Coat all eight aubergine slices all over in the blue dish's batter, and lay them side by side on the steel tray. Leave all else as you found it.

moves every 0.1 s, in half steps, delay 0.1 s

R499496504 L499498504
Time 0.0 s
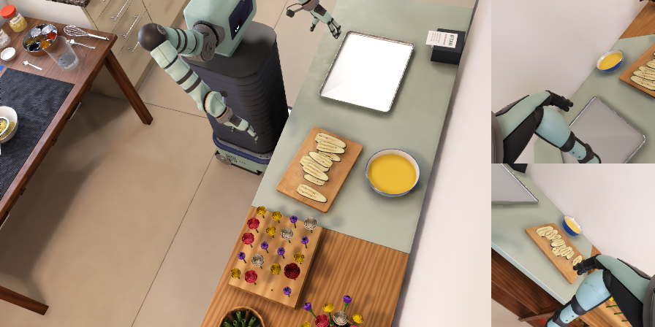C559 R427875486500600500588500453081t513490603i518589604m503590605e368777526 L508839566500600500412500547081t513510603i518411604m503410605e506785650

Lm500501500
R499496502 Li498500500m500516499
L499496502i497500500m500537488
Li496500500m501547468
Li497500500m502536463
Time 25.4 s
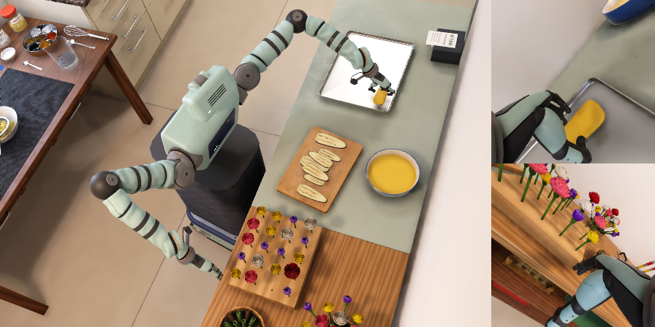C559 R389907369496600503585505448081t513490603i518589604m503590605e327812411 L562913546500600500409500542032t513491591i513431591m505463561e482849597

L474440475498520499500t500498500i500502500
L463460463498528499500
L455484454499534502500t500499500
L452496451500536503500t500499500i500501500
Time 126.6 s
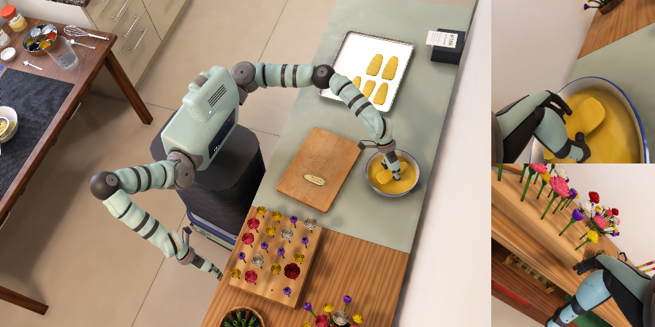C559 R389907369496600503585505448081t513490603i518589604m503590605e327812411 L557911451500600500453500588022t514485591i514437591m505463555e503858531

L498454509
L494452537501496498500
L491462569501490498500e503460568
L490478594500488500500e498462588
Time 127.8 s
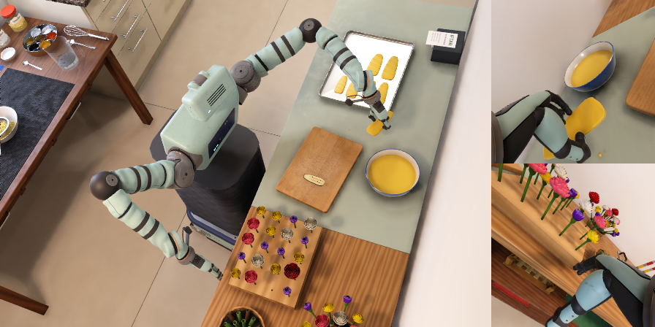C559 R389907369496600503585505448081t513490603i518589604m503590605e328811411 L552903506501600500432501574022t514485591i514437591m505463555e493844581

L490500610500484503500
L490500610500486503500
L490500610502486501500
L489498609502486501500
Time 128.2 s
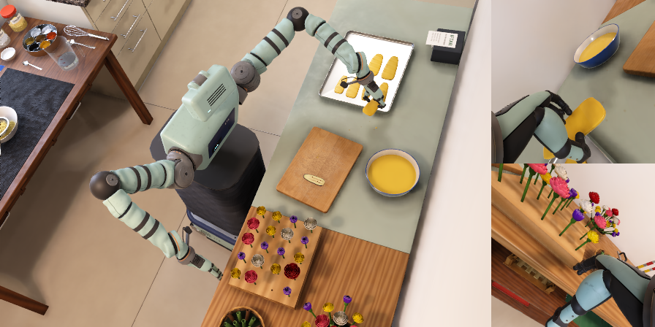C559 R389907369496600503585505448081t513490603i518589604m503590605e328811411 L551903530500600500424500565022t514485591i514437591m505463555e482843596

L489498609500486500500
L490498607500486500500
L490500607502486501500
L490500607502486501500e453502531
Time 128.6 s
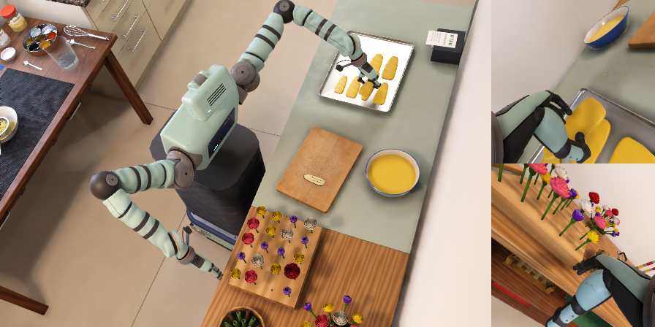C559 R389907369496600503585505448081t513490603i518589604m503590605e328811411 L549904554500600500418500557022t514485591i514437591m505463555e469842606

L490500607500486500500e454506529
L490498607500484500500
L490500607503484500500
L490512602503486500500
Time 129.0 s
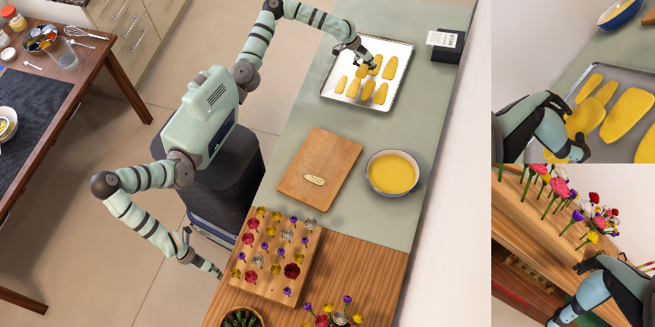C559 R389907369496600503585505448081t513490603i518589604m503590605e328811411 L547904578500600500412500547022t514485591i514437591m505463555e459843612

L491524587500488500500
L494544556
L496556526
L496546507503498500500
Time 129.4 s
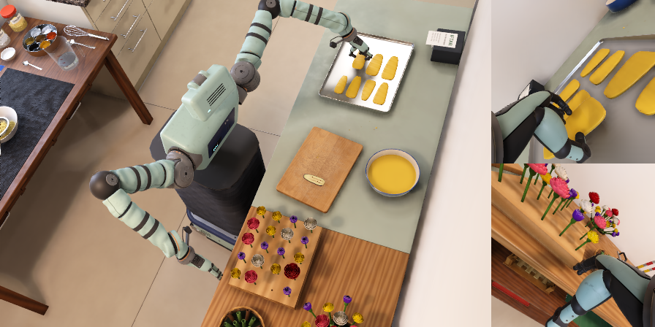C559 R389907369496600503585505448081t513490603i518589604m503590605e328811411 L546914591500600500409500542022t514485591i514437591m505463555e458844612

L497528500
L498510499
hold
hold
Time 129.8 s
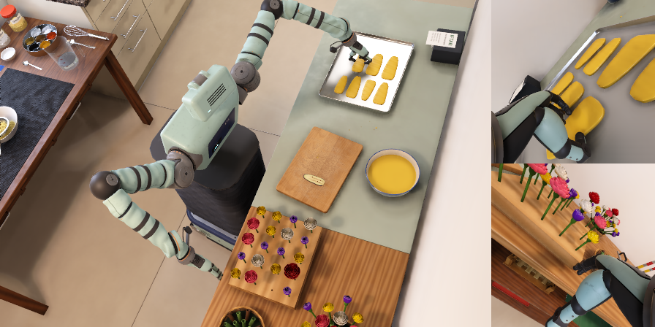C559 R389907369496600503585505448081t513490603i518589604m503590605e328811411 L546918592500600501409500541022t514485591i514437591m505463555e460844612

hold
hold
hold
L498496499
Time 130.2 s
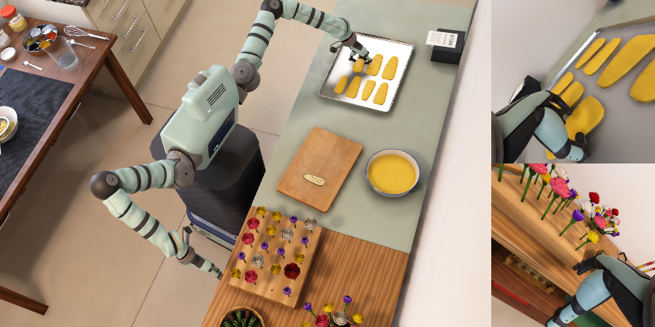C559 R389907369496600503585505448081t513490603i518589604m503590605e328811411 L546918591500600501409500541022t514485591i514437591m505463555e460844612

L498496496
hold
hold
hold
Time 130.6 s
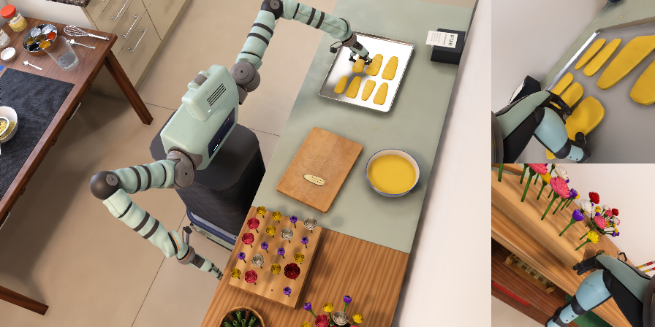C559 R389907369496600503585505448081t513490603i518589604m503590605e328811411 L546918591500600501409500541022t514485591i514437591m505463555e460844612

Lt500498500i500502500
Lt499500500i500501500
Lt500501500i500499500
Lt500502500i500498500
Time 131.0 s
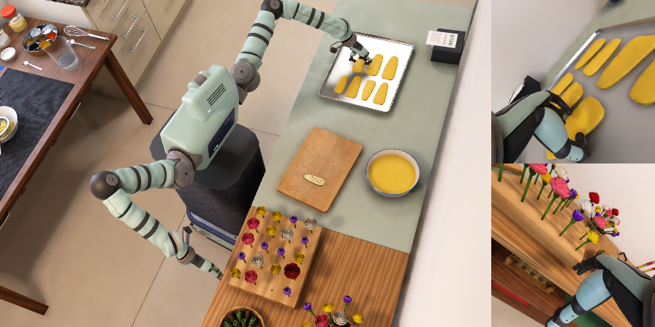C559 R389907369496600503585505448081t513490603i518589604m503590605e328811411 L546918591500600501409500541023t513485591i514437591m505463555e460844612

Lt500503500i500497500
Lt499505500i500495500m500500503
Li499496500m500500505
Lm500500505
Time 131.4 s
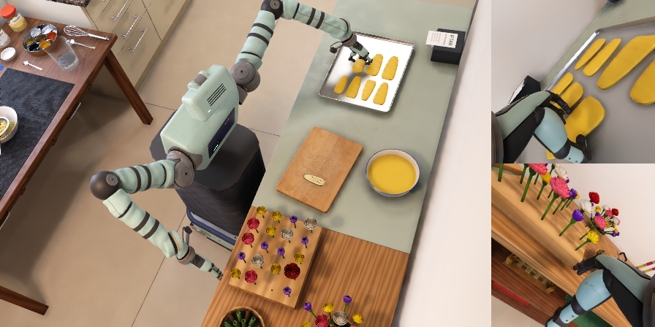C559 R389907369496600503585505448081t513490603i518589604m503590605e328811411 L546918591500600501409500541029t513490591i513432591m505463557e460844612

Lm500500504
Li500499500m500500503
L497482500t500501501i500498501
L497458500498500499500
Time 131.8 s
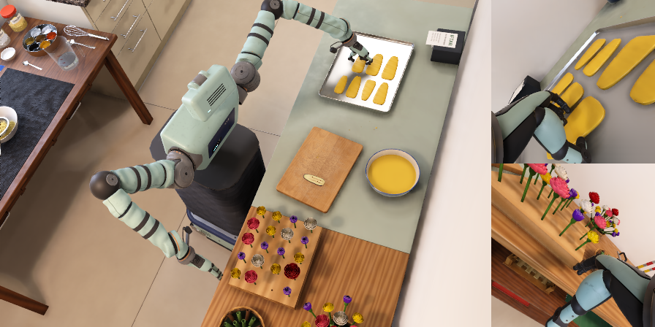C559 R389907369496600503585505448081t513490603i518589604m503590605e328811411 L546917591500600501409500541031t512491591i513431592m505464562e459844612

L492440488497504500500m500500501
L483436467499512502500
L473450443500520500500t501497499i500501500e484502507
L464476416500528500500t500497500i500503500m500500499e490506505
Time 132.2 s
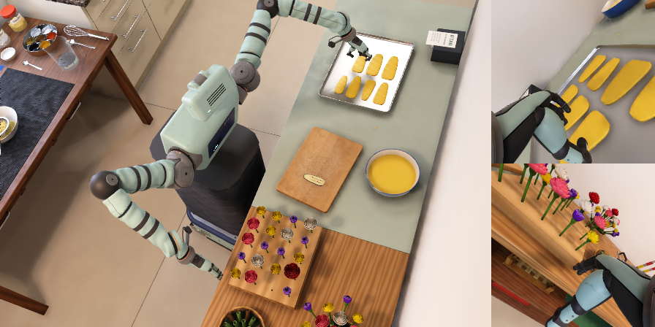C559 R389907369496600503585505448081t513490603i518589604m503590605e328811411 L543905584500600500413500549032t512491592i513430592m505464562e455843613

L460492405500532500500t500498499i500502499m499500500
L457496403497534500500m499500500
L457498403497536500500t500497499i500503499m500500499
L457498403499534502500t500498500i500501500m501500500
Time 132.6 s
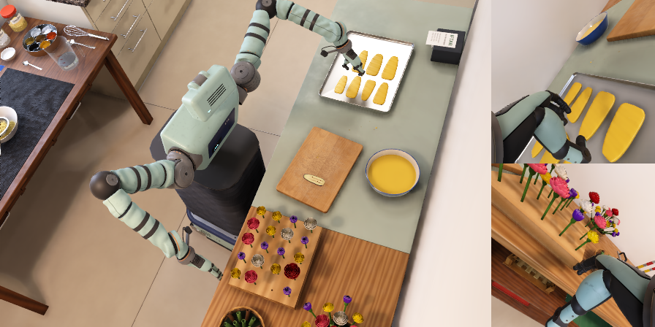C559 R389907369496600503585505448081t513490603i518589604m503590605e328811411 L534905563500600500428500569028t513488591i513432591m505464562e455843613

L457498403499534502500t501496499i501504499m501500499
L455496401499534502500t501500500i500501500m500500501
L457498403497534500500
L457498403497534500500
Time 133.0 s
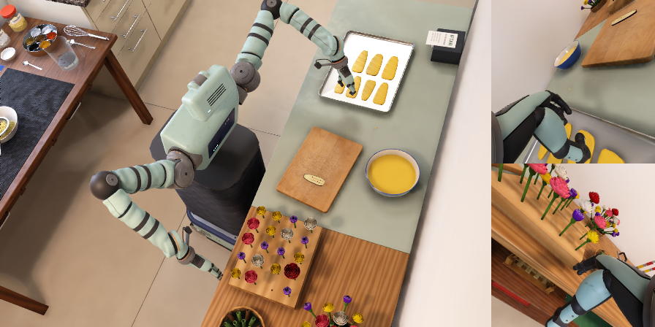C559 R389907369496600503585505448081t513490603i518589604m503590605e328811411 L525905541500600500448500585025t513487590i513435591m505464562e462842610

L457496403500534500500i500499500
L456496404500534500500
L457498406497534500500
L457498406497534500500
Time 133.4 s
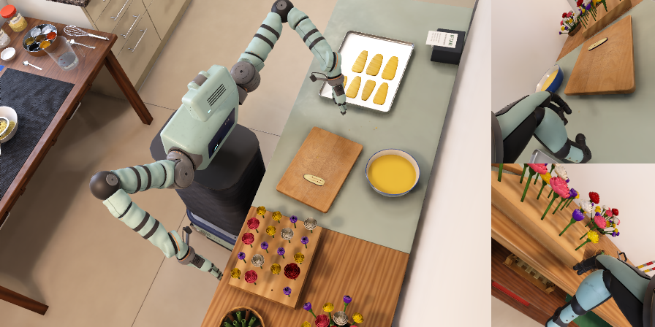C559 R389907369496600503585505448081t513490603i518589604m503590605e328811411 L515905520500600500472500596026t513487591i513434591m505464562e473842603

L458498404500532500500
L458498404500532500500e563494435
L456496404499534502500
L456496404499534502500
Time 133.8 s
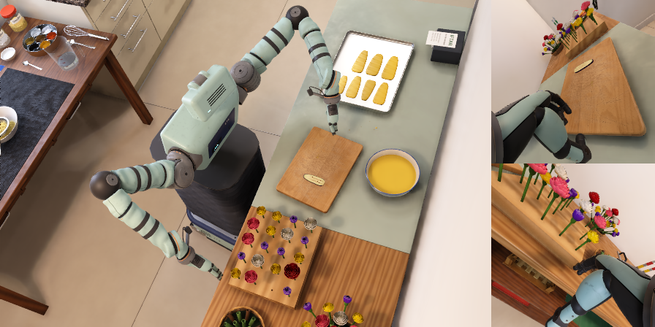C559 R389907369496600503585505448081t513490603i518589604m503590605e328811411 L506905498500600501497499600026t513487591i513434591m505464562e487841589

L457498406497534500500
L457496406498534499500e548500407
L457496406498532499500
L457496406497532500500
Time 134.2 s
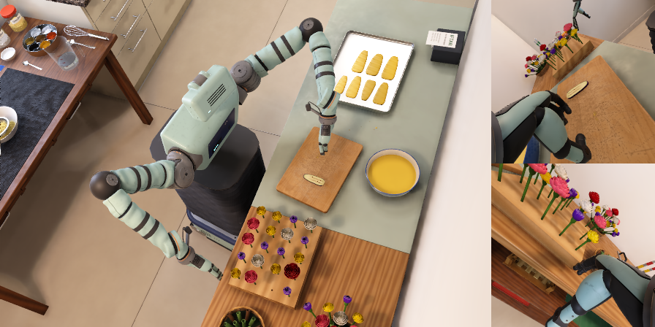C559 R389907369496600503585505448081t513490603i518589604m503590605e328811411 L497905477500600501523499597026t513487591i513434591m505464562e498842569

L459498407499532502500
L460502408499532502500
L466512423497526500500e514520412
L476528454498518499500
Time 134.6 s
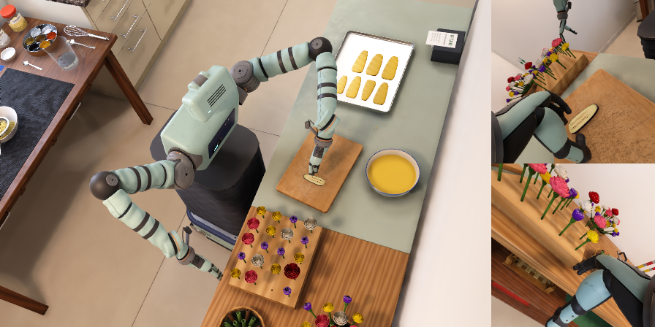C559 R389907369496600503585505448081t513490603i518589604m503590605e328812411 L488906457499600501545500589026t513487591i513434591m505464562e503845548

L488526480498508499500
L497510495
hold
L499498504
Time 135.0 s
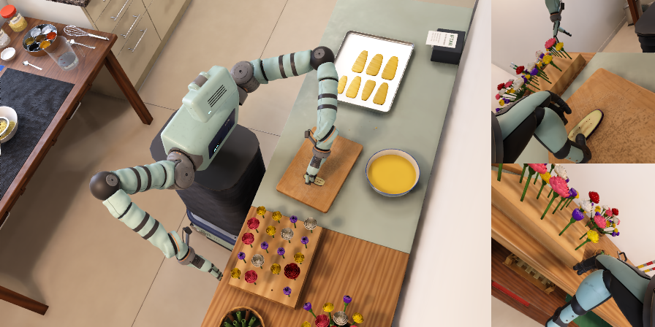C559 R389907369496600503585505448081t513490603i518589604m503590605e327812411 L487910454499600500548500588026t513487591i513434591m505464562e503848544

hold
L500506503
L500518503
L502528504498498499500
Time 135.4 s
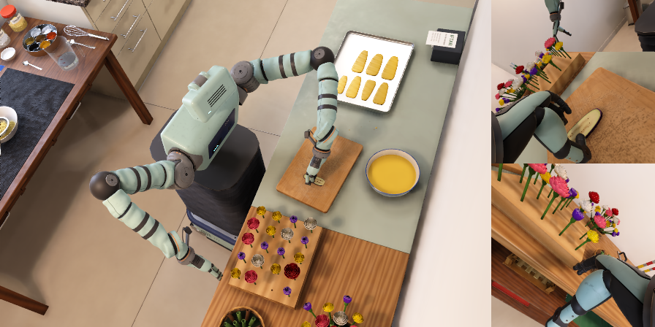C559 R389907369496600503585505448081t513490603i518589604m503590605e327812411 L487912454500600500548500588026t513487591i513434591m505464562e504849544

L502530504
L499520504
L497508503
hold
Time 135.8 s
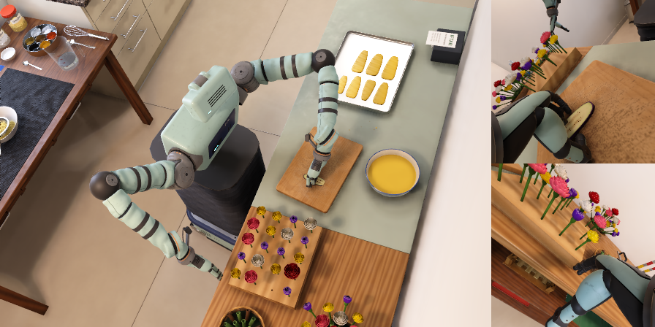C559 R389907369496600503585505448081t513490603i518589604m503590605e327812411 L487917454500600499547500588026t513487590i513434591m505464562e504852544

hold
Lt500495500i500505500
hold
hold
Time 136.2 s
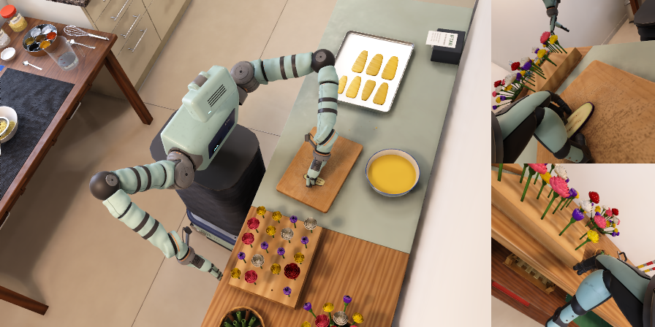C559 R389907369496600503585505448081t513490603i518589604m503590605e327812411 L487917454500600499547500588023t513485590i513436591m505464562e504852544

L500498503i501504501
Li500504501
Lt501499500i501504501
Lt501497500i501505500
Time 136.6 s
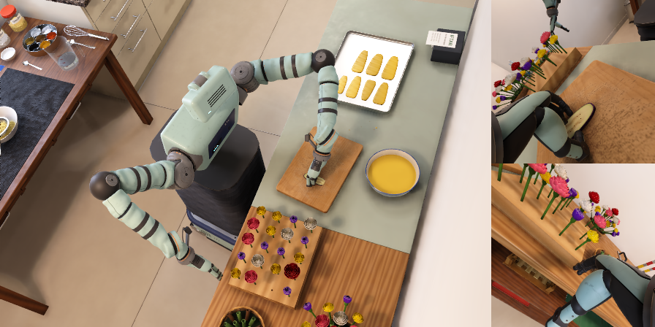C559 R389907369496600503585505448081t513490603i518589604m503590605e327812411 L487917454500600499547501588017t513482591i514441591m505464562e504852544

Lt501496500i500503500
Lt500499499i500501499m500500499
Lt500497499i500503499m500500497
L499494502t500498499
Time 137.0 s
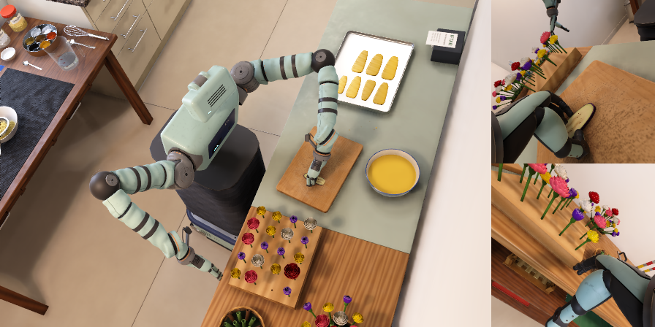C559 R389907369496600503585505448081t513490603i518589604m503590605e327812411 L487917454500600500547500588016t514481590i514442591m505463561e504852544

L499484502t500496499i500504499m500500497
L512474502500494500500i501505499m500500497
L536466501500484500500
L558460502500476500500m500500497
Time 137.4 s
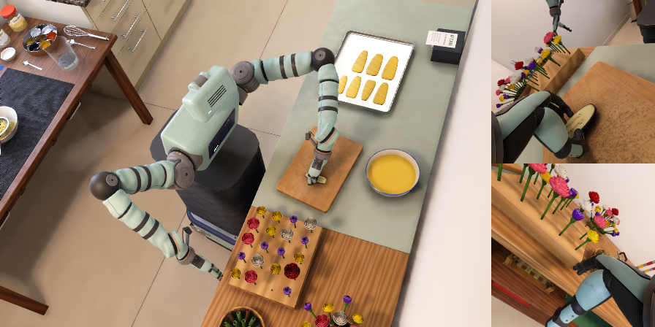C559 R389907369496600503585505448081t513490603i518589604m503590605e327812411 L491913454500600500542500591015t514480591i514443592m505463558e504849545

L574456503500472500500e495476509
L582458502500468500500
L585462499498466499500m500499498
L587474500498466499500
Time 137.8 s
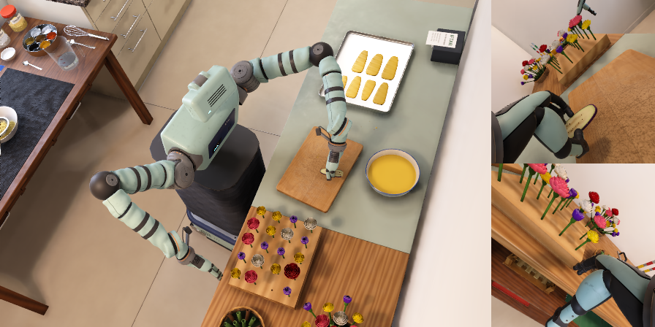C559 R389907369496600503585505448081t513490603i518589604m503590605e327812411 L509904454500600500520501598014t514480591i515443592m505463555e503845547

L589484500501464498500
L591492501501464498500
L591496501498464499500e501502477
L594498501498462499500
